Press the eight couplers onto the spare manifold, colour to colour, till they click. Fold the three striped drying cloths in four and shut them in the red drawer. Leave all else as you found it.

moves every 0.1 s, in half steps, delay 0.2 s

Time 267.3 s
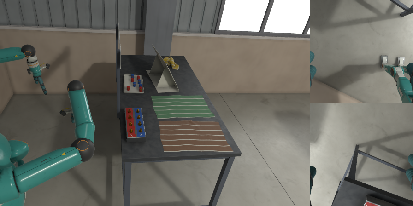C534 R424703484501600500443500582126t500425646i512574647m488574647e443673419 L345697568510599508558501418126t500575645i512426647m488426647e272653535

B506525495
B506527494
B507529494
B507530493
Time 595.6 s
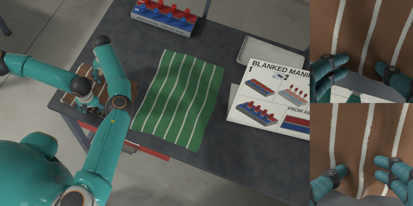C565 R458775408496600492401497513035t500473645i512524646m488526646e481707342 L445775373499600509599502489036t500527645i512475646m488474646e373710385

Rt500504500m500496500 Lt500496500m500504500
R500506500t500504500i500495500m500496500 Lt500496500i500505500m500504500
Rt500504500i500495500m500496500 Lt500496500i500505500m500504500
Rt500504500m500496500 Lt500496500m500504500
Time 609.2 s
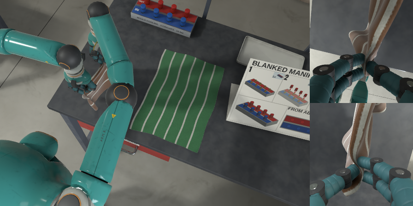C565 R460733408494600492403496523000t500490644i512502646m488505645e484685341 L443732376499600509597503477000t500514645i512498647m488498646e371684387

R513494501499530498500 L487496527499528498500
R513494501500530500500 L487494527499530498500
R513496501500528500500 L487496527500530500500
R513496499498528501500 L487496527502528499500
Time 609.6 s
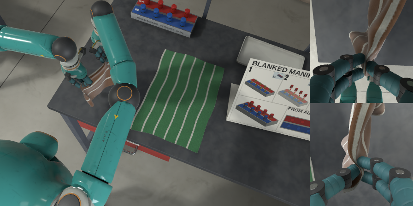C565 R463732408493600494410497544000t500490644i512502646m488504645e487685341 L440731382501600509590503456000t500514645i512498647m488498646e366684388

R513496499498530501500 L486496525502530499500
R513496501500530500500 L486494525500530500500
R513496501500530500500 L487496527500528500500
R513496501500530500500 L487496527500528500500
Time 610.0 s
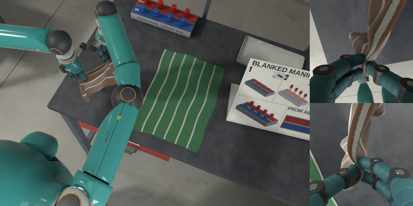C565 R465731408492600495422497563000t500490644i512502646m488504645e489685340 L437730388503600509578503437000t500514645i512498647m488498646e362684389

R513496499500528500500 L488496529500530500500
R509496501500528500500e512492493 L490496530499530498500
R507498501500528500500 L493500531499530498500
R503500501500530500500 L495502535500528500500
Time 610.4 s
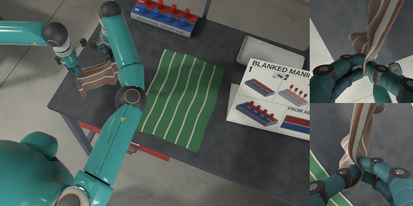C565 R468730408491600497438497578000t500490644i512502646m488504645e492684339 L435729394505600508562503422000t500514645i512498647m488498646e358685389

R500502500500530500500m500482490 L498502538500528500500
R500502500500530500500 L501502539502530499500
R501502502500528500500 L500504537502530499500
R498504501500528500500 L498504538500530500500
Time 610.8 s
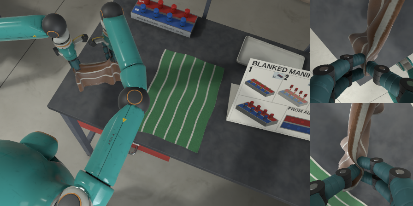C565 R468730409490600499457496590000t500490644i512502646m488504645e494684338 L434730402506600507544503410000t500514645i512498647m488498646e357685389

R498504501500530500500 L498504538500528500500
R501504502500530500500 L501504539501528497500
R501502502500528500500 L501504539501530497500
R500502500498528501500 L498502538500530500500
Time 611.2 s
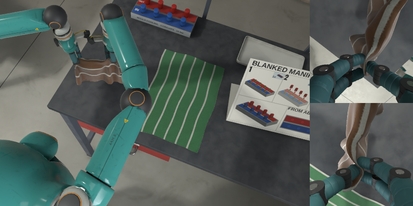C565 R468731409490600502478496597000t500490644i512502646m488504645e495685337 L434731410508600505523503403000t500514645i512498647m488498646e358686389

R500504500498530501500 L498502538500530500500
R500504500500530500500 L500504537502530499500
R498504501500528500500 L500504537502528499500
R498502501500522500500 L499502530502522499500
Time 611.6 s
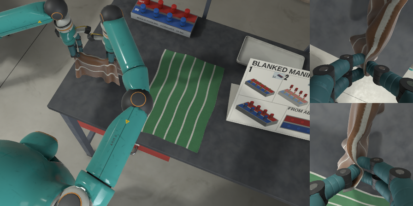C565 R468732409491600503500497600000t500490644i512502646m488504645e496685337 L434731418509600503501503400000t500514645i512498647m488498646e360687389

R498502501500516500500 L500502522500516500500
L500500511500510500500
R500500500500502500500
hold
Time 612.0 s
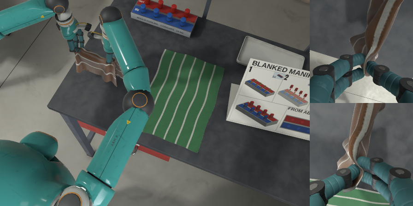C565 R468732409491600505512497599000t500490644i512502646m488504645e496686337 L433732423509600502488503401000t500514645i512498647m488498645e362687389

L500500500
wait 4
R500498500
hold
hold
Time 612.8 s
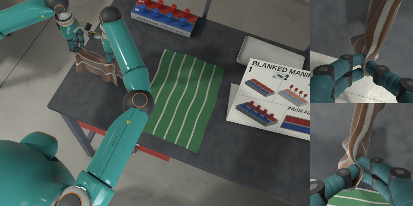C565 R468732409491600505512497599000t500490644i512502646m488504645e496686337 L433732423509600502488503401000t500514645i512498647m488498645e362687389

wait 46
L500502500
R501510502 L499510503
R499520503499502498500e498502501 L499520503
R498532501e502508499 L498528501
R496534495e509516496 L496534495500498500500
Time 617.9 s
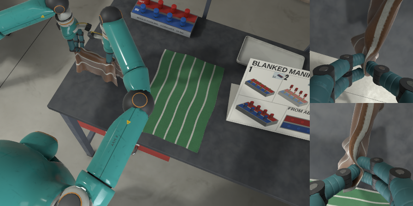C565 R468734409491600505512497599000t500490644i512502646m488504645e496686337 L433733423509600502488503401000t500514645i512498647m488498645e362688389

R493534481e520520490 L491532482
R489528472 L488528470
R486524465 L486524465
R486526460 L482526462
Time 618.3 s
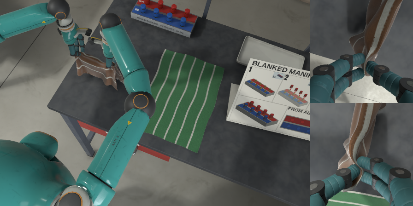C565 R466741407492600504513497599000t500490644i512502646m488504645e500690335 L432740421509600502489503401000t500514645i512497647m488498645e358692390

R487526462 L482526462
R485526463 L485526463
R485528463 L485528463
R485528463 L485528463
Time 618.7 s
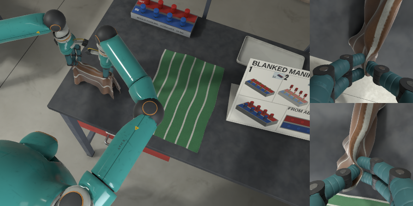C565 R463746399492600505513496599000t500490644i512502646m488504645e506693331 L429746413509600503489504401000t500514645i512497647m488498645e351695390

R488528464 L485528463
R488528464 L485528463
R486530465 L485530463
R486530465 L484530466
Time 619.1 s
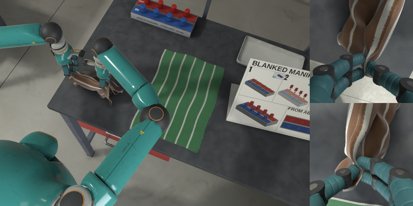C565 R460752391492600505513497599000t500490644i512502646m488504645e510697328 L426752405509600502488504401000t500514645i512497647m488498645e346698390

R487530467e513508488 L487530467
R487532467 L487532467
R487532467 L487532467
R488534466 L487532467
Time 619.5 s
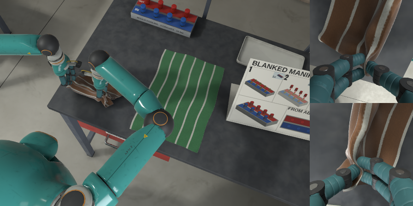C565 R457759383492600504513497599000t500490644i512502646m488504645e513700326 L423758397509600502488504401000t500514645i512497647m488498645e342702389

R488532466 L487532467
R487532467 L487532467
R487532467 L487532467
R487530468 L487530467
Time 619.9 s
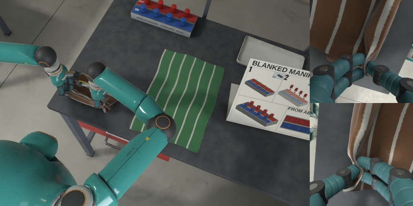C565 R454766376492600504513497599000t500490644i512502646m488504645e515704323 L420766390509600502488503401000t500514645i512497647m488498645e339706388

R490526474499500498500 L487526473
R493518481 L493518481
R496508489500500500500 L496508491
hold
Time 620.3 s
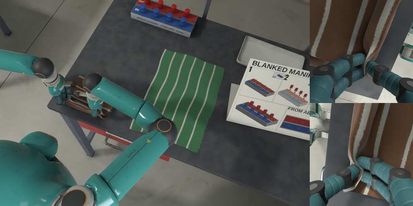C565 R452772370492600504513497599000t500490644i512502646m488504645e515707322 L417772383509600502488503401000t500514645i512498647m488498645e337709387

hold
hold
hold
hold
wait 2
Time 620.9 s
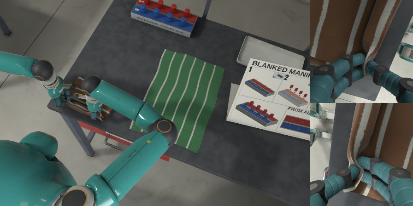C565 R451773369492600504513497599000t500490644i512502646m488504645e516707322 L417772383509600502488503401000t500514645i512498647m488498646e337709387

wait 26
Rt500524486 L498498501t500472484
R500498500t500517491i500486492m500489494 Lt500479489i500516491m500512493
Rt500498498i500507498m500508499 L500496500t500498497i500494497m500492499
R500496500t500482501i500525500m500523501 Lt500515500i500481499m500475501
Rt500477502m500525501 Lt500519501i500474499m500473501
Rt500479503i500524501m500522502 Lt500520502i500475501m500476501
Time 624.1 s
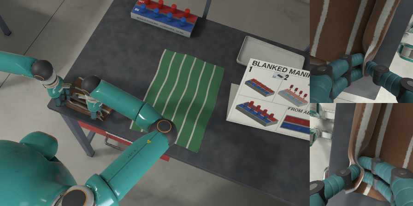C565 R451772369492600504513497599005t500487643i512509645m488510645e516707322 L417771383509600502488503401005t500514643i512493645m488491645e337708387

Rt500490502i500512501m500511501 Lt500509501i500485501m500489501
Rt500497500 Li500494500m500496500
Ri500501500m500501500 Li500499500
Rt500501500 Lt500499500
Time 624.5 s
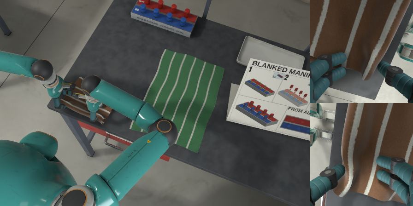C565 R451772369492600504513497599045t500468645i512530647m488531647e516707322 L417771383509600502488503401045t500532646i512470646m488470646e337708387

hold
R500498500t500498500i500503500m500502500 L500496500t500502500i500497500m500497500
R500486500 L500486500
R503472503m500502500 L499472503501500502500i500498500m500498500
R513458506502504499500 L498458512501504502500
R526452511501508497500 L500452522501508504500
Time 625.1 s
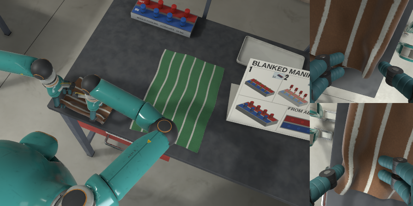C565 R451769369492600504513497599049t500466645i512533647m488532647e516705322 L416768383509600502488503401049t500534646i512467646m488467646e337707388

R536450514499512496500 L499450530501512504500
R544452517499514496500 L497452536500514504500
R546456518499514496500 L496456538500516504500
R547458520498514494500 L499458539501516504500
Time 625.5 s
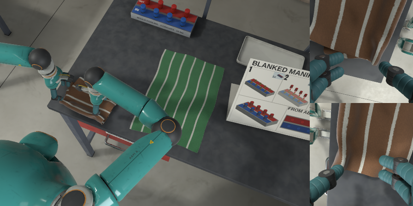C565 R459758372494600505521496598049t500466645i512533647m488533647e519699320 L416758389506600502480504402049t500534646i512467646m488467646e337700388

R548464524498514494500 L502464542501514504500
R552470527499514496500 L507470545501512504500
R553478530499512496500e505478496 L514478546502512506500
R552482533500510496500 L517484547501510504500
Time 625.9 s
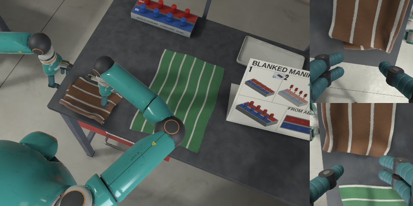C565 R470751377498600504531497595049t500466645i512533647m488533647e520694319 L416750398504600502470503405049t500534646i512467646m488467646e340695389

R544488528500508496500 L514488540501508504500
R532490520499506498500 L509490529501506502500
R516496508 L506496515
R505498502
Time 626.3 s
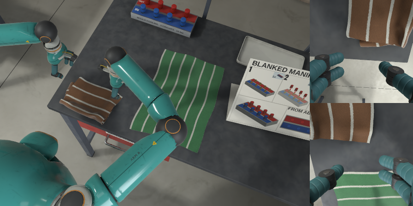C565 R479747383501600503537497593049t500466645i512533647m488533647e520691319 L419747406501600503463503407049t500534646i512467646m488467646e345694390

R500500500 L500500500
hold
hold
B501498500
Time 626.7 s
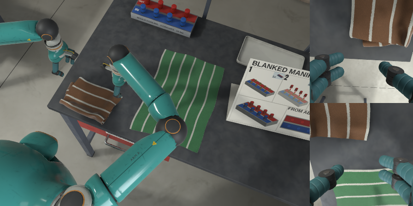C565 R480747383501600503537497593049t500466645i512533647m488533647e521691319 L419746407501600503463503407049t500534646i512467646m488467646e346694390

B501494500
B502490500
B503486500
B504482500
B505479501
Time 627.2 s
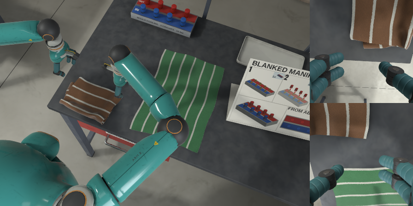C565 R483747382501600503537497593049t500466645i512533647m488533647e524691318 L422746406501600503463503407049t500534646i512467646m488467646e350694389

B506476501
B506472500
B506469500
B507468501
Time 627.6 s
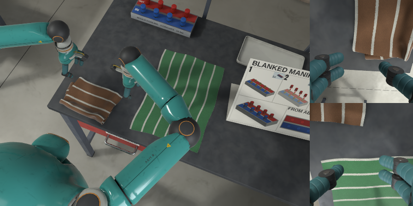C565 R492747381501600503537497593049t500466645i512533647m488533647e535691316 L432746405501600503464503407049t500534646i512467646m488467646e360694387

B508466501
B508464500
B508463500
B508462501
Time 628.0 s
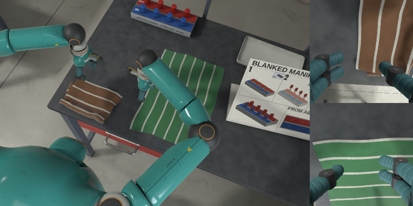C565 R507747378501600503537497593049t500466645i512533647m488533647e550691314 L446746402501600503464503407049t500534646i512467646m488467646e375694385

B508461501
B509461501
B509463501
B508464500
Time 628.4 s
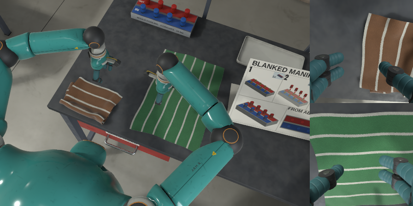C565 R523747376501600503537497593049t500466645i512533647m488533647e567691311 L463746399501600503464503407049t500534646i512467646m488467646e391694382

R498500501499500498500 B507465500
B507467501
B507470501
B506472500
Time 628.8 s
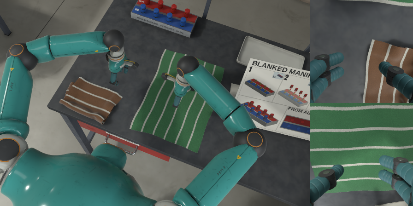C565 R539747373501600503536497593049t500466645i512533647m488533647e582691309 L479746397501600503464503407049t500534646i512467646m488467646e407694379

B506475500
B505478501
B504482501
B503485500
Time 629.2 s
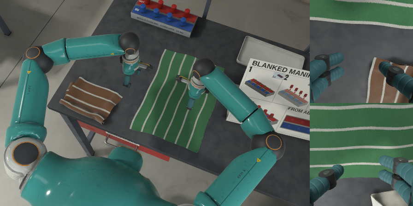C565 R551747371501600503536497593049t500466645i512533647m488533647e593691308 L490746395501600503464503407049t500534646i512467646m488467646e418694377

B502489500
B501493500
hold
hold
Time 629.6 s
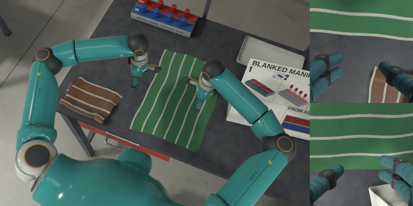C565 R557747370501600503536497593049t500466645i512533647m488533647e598691307 L496746394501600503464503407049t500534646i512467646m488467646e423694376

hold
R506508504 L506508504
R514518508 L516518507
R522530513 L523530508
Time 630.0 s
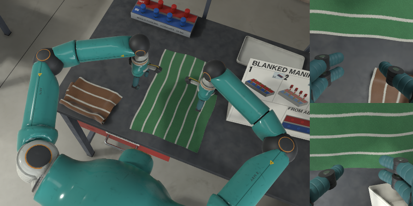C565 R557747370502600503536496593049t500466645i512533647m488533647e598691307 L496747394501600503464503407049t500534646i512467646m488467646e423694376

R526536518500498500500 L529536512500498500500
R527538519 L529538514
R527538519 L529538514
R529538519 L531538514
